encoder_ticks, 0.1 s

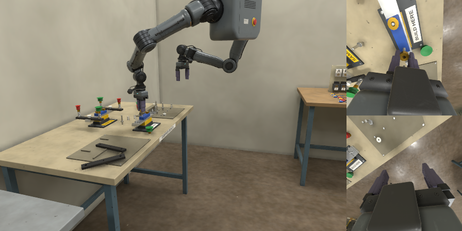R joints 12 -5 -21 100 -1 -113 23, 456 -77 271, 0 0 -100, 0 -100 0, 94. L joints 50 50 -82 80 -62 -20 15, 444 351 127, 0 0 -100, -99 13 0, 25. Torso joints 706. Base. Camera -776 1402 544, 64 -71 -28, -75 -66 -3
2179,1991,1808,3188,2035,766,2307,94,2622,2621,1119,2959,1342,1824,2222,25,706,0,0,2048

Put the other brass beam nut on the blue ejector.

2179,1991,1808,3188,2035,766,2307,94,2620,2619,1118,2955,1345,1824,2220,12,706,0,0,2048
